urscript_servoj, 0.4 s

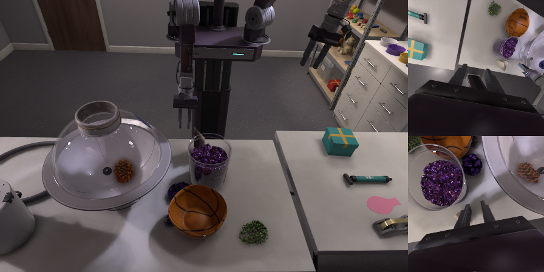R joints -7 65 128 8 -29 -2, 380 -165 259, 28 -4 -96, 2 -100 4, 29. L joints 40 18 101 14 66 -44, 356 358 584, 8 -23 -97, 4 -97 23, 50. Torso joints 946. Camera 1341 -133 1072, -74 5 -68, 3 100 4
servoj([-0.1250, 1.1376, 2.2366, 0.1421, -0.5130, -0.0307]) # right
rq_move(189) # right
servoj([0.6974, 0.3190, 1.7676, 0.2502, 1.1504, -0.7651]) # left
rq_move(139) # left
set_torso([0.946])

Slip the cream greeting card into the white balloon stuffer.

servoj([-0.3378, 1.4063, 2.1667, 0.1770, -0.7585, 0.1910]) # right
servoj([0.6975, 0.3202, 1.7665, 0.2513, 1.1508, -0.7658]) # left
